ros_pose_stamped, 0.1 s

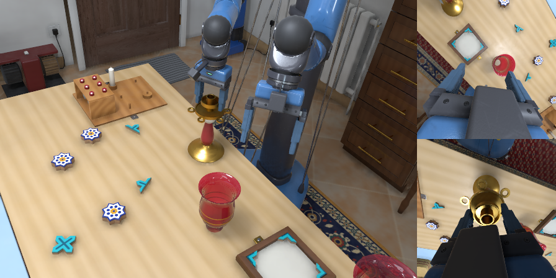R 409 142 193, 0 0 -100, -49 87 0, 64. L 485 464 314, 26 22 -94, 64 -77 0, 94. Base. Camera 972 897 843, -46 -61 -64, -83 55 7
right_pose: {position: {x: 0.4091, y: 0.1424, z: 0.1935}, orientation: {x: 0.255, y: -0.967, z: 0.000, w: 0.002}}
right_gripper: {position: 0.0645}
left_pose: {position: {x: 0.4851, y: 0.4640, z: 0.3143}, orientation: {x: -0.925, y: -0.337, z: -0.165, w: 0.060}}
left_gripper: {position: 0.0940}
base: {forward: 0.0000, left: 0.0000, turn_left: 0.000}

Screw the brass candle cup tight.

right_pose: {position: {x: 0.4091, y: 0.1424, z: 0.1935}, orientation: {x: 0.301, y: -0.954, z: -0.001, w: -0.002}}
left_pose: {position: {x: 0.4851, y: 0.4639, z: 0.3143}, orientation: {x: -0.925, y: -0.337, z: -0.165, w: 0.060}}
base: {forward: 0.0000, left: -0.0001, turn_left: 0.000}
